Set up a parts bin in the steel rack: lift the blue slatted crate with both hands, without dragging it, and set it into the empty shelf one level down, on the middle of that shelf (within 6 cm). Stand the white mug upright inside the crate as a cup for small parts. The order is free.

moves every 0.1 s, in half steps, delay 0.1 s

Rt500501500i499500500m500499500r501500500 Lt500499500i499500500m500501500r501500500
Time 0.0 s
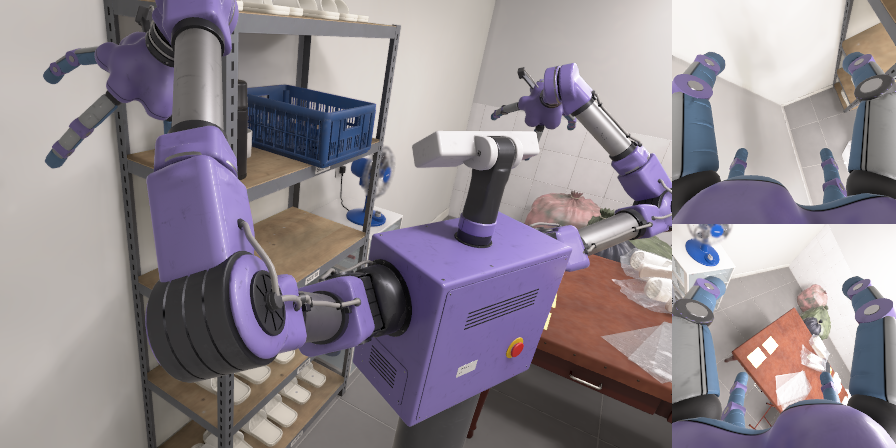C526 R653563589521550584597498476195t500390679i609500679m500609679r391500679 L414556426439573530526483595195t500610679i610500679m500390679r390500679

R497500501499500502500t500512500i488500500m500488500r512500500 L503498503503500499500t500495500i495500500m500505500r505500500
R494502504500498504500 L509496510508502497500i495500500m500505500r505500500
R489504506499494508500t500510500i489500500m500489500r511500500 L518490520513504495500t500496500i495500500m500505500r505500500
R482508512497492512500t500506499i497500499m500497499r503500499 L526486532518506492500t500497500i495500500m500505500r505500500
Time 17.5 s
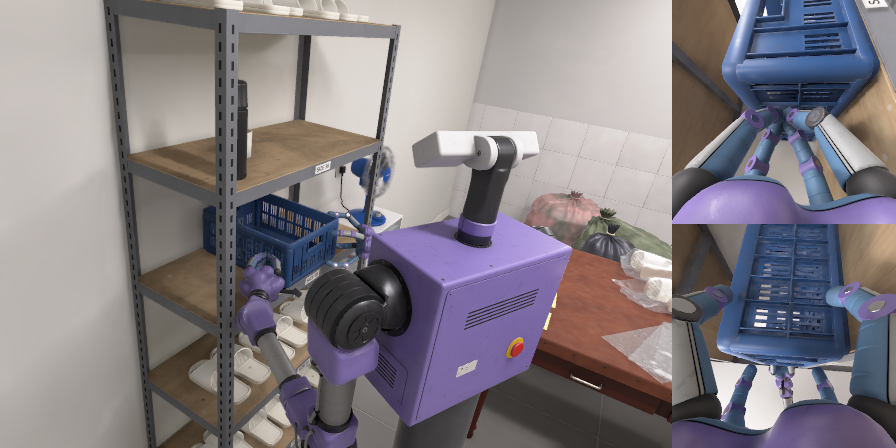C526 R514694621401495485506574433166t500403677i590495678m498588678r416500679 L462690565497490599567574509002t500510679i509499679m499489681r490500680

R561472484491506507500t500505501i500504501m502501500 L517498459t500506500i507501500m501495498r493500499
R566462482481514514500t500504500 L519498449t500514501i517500501m501484500r483500500
R567454480471520518500t500502500 L519500443t500506500i506500500m500492502r495500500
R563446479466520520500t500501500 L522502438t500517500i517500500m500482501r484500500
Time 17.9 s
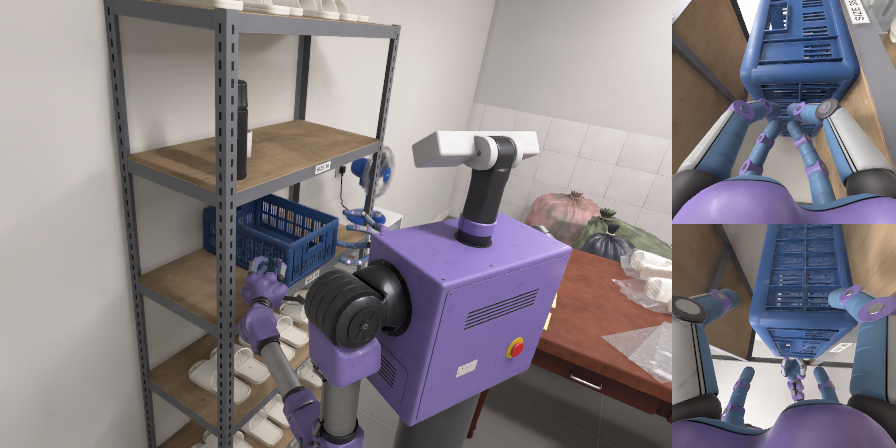C526 R528687618401488493497567426160t500409678i590499679m500589679r411500679 L465689555498490599567574509024t500522679i521500679m500479678r478500679

R557440478461518521500 L521504435t500516500i516500500m500484500r484500500
R551436476460516524500 L520504432i514500500
R546434474457514525500 L518506432
R539432475457512525500 L518506432
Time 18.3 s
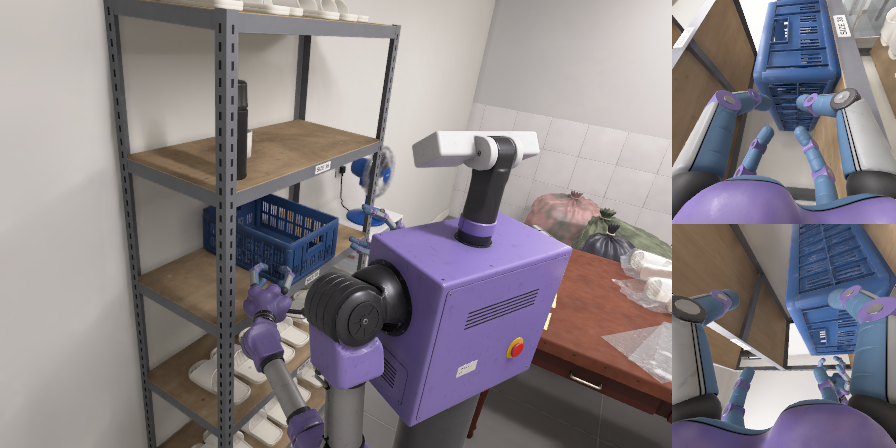C526 R539673614404475511478542412160t500410679i590500679m500589679r411500679 L470690540498490600567574509057t500539679i538500679m500462678r462500679

R535430473456512527500 L515506437
R530426474454510528500 L512504451
R528426475454508528500 L509504469
R521424476454506528500 L504502486
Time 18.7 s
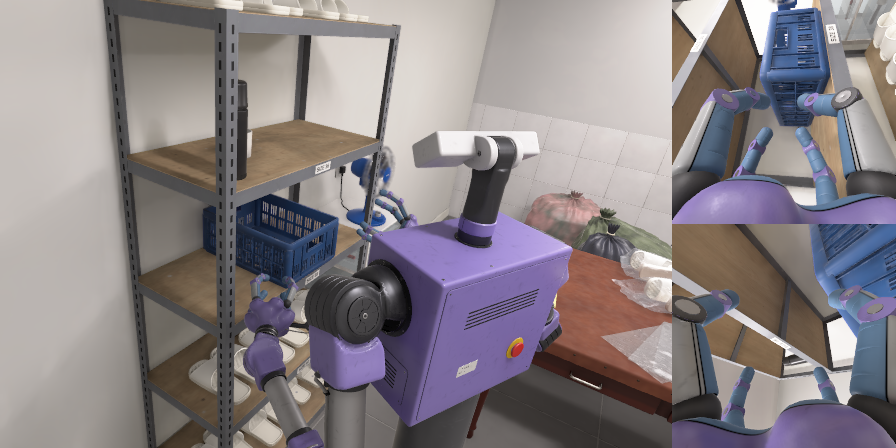C526 R548655608412464531466500406160t500410679i590500679m500590679r411500679 L473692528498490599567574509060t500540679i540500679m500461679r460500679

R514424476452504528500
R506428476455502525500
R500434478460500524500
R496440483463498521500
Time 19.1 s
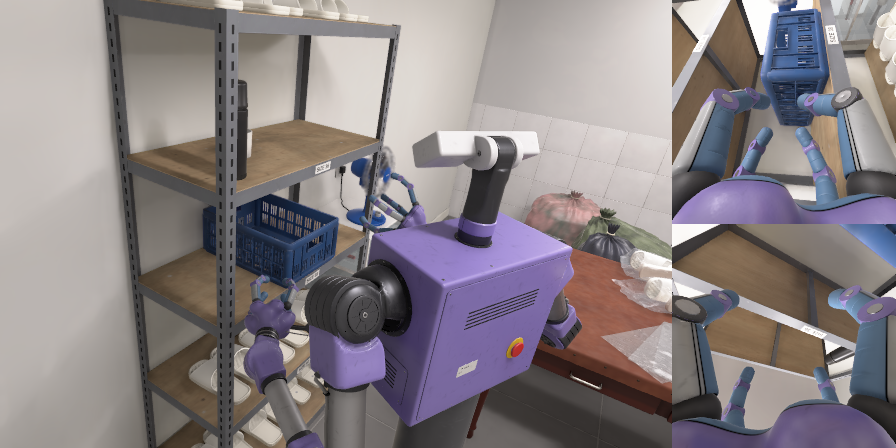C526 R550641604419462544467467412160t500410679i590500679m500590679r411500679 L473692527498490599567574509060t500540679i540500679m500461679r460500679

R491448485464496518500
R490450487467496517500
R489450489470496516500
R487456490473496513500
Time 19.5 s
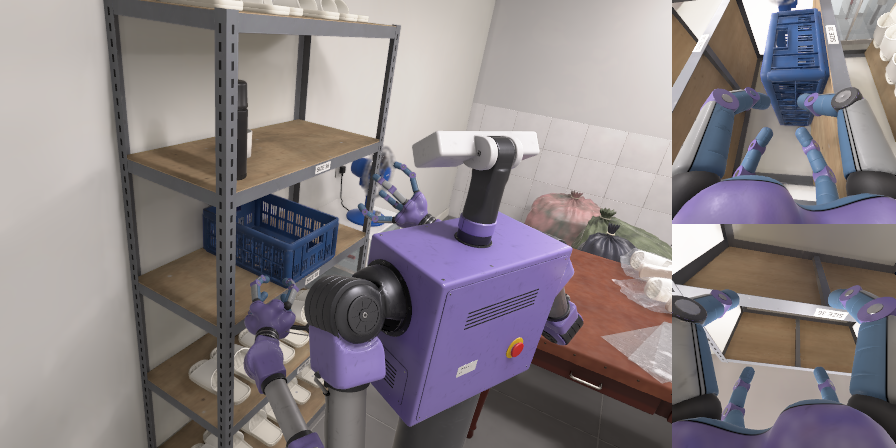C526 R548630602423464552476441423160t500410679i590500679m500590679r411500679 L473692527498490599567574509060t500540679i540500679m500461679r460500679

R482462490475494509500
R480462490476492510500
R482458490474492511500
R473448491465490511500
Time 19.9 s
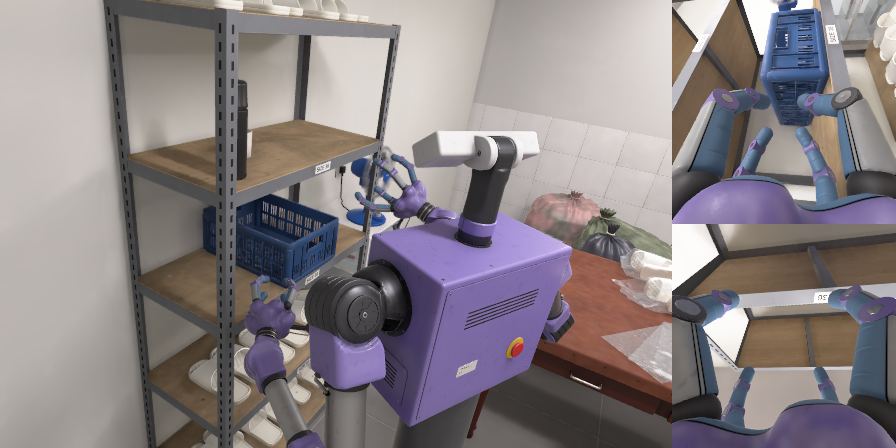C526 R544620599423469556486423438160t500410679i590500679m500590679r411500679 L473692527497490599567574509060t500540679i540500679m500461679r460500679

R462432488457484515500
R452426486453480515500
R445426486452476510500
R438428487451474508500
